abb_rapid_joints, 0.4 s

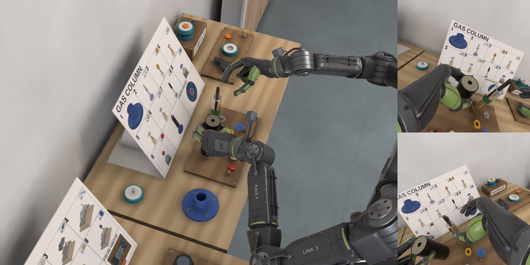R joints 41 41 -42 108 27 -56 100, 594 -140 206, 39 68 -62, 87 -50 0, 47, tips 15 16 124, 24 77 125, 6 78 125, -10 40 66, -21 39 59. L joints 39 22 -57 102 -4 -60 123, 585 -1 153, 49 -69 -53, -82 -57 -1, 41, tips 13 -17 124, 24 -72 125, 7 -75 126, -10 -40 60, -21 -40 54. Torso joints 412. Base. Camera 153 937 1427, 28 -56 -78, -87 -49 4
T_ROB_R: MoveAbsJ [40.8,41.3,-42.1,108.2,27.0,-56.2,99.5], vmax, fine, tool0;
T_ROB_R: g_MoveTo 46.6;
T_ROB_R: Set_thumb [15.0,15.9,124.4];
T_ROB_R: Set_index [23.7,77.4,125.5];
T_ROB_R: Set_middle [5.9,77.6,125.4];
T_ROB_R: Set_ring [-9.8,40.2,65.9];
T_ROB_R: Set_little [-21.0,39.0,59.4];
T_ROB_L: MoveAbsJ [39.4,21.7,-56.6,101.7,-4.1,-60.1,123.0], vmax, fine, tool0;
T_ROB_L: g_MoveTo 41.2;
T_ROB_L: Set_thumb [13.2,-17.3,124.3];
T_ROB_L: Set_index [24.0,-71.9,125.4];
T_ROB_L: Set_middle [6.8,-75.0,125.7];
T_ROB_L: Set_ring [-9.6,-40.3,59.6];
T_ROB_L: Set_little [-21.2,-39.5,54.0];
Set_torso [411.8];
Set_base [0.0,0.0,0.0];

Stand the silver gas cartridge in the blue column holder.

T_ROB_R: MoveAbsJ [40.8,41.3,-42.0,108.3,26.9,-56.2,99.6], vmax, fine, tool0;
T_ROB_R: Set_thumb [15.1,15.8,124.4];
T_ROB_R: Set_index [23.8,77.6,125.5];
T_ROB_R: Set_middle [5.9,77.6,125.5];
T_ROB_R: Set_ring [-9.9,40.6,66.1];
T_ROB_R: Set_little [-20.8,39.0,59.4];
T_ROB_L: MoveAbsJ [39.6,34.8,-52.5,112.2,5.4,-60.0,121.0], vmax, fine, tool0;
T_ROB_L: g_MoveTo 26.3;
T_ROB_L: Set_thumb [18.2,-46.3,117.3];
T_ROB_L: Set_index [22.5,-57.6,122.2];
T_ROB_L: Set_middle [6.2,-59.5,121.2];
T_ROB_L: Set_ring [-9.6,-41.3,56.6];
T_ROB_L: Set_little [-21.2,-40.5,52.0];
Set_base [-0.1,0.0,0.0];
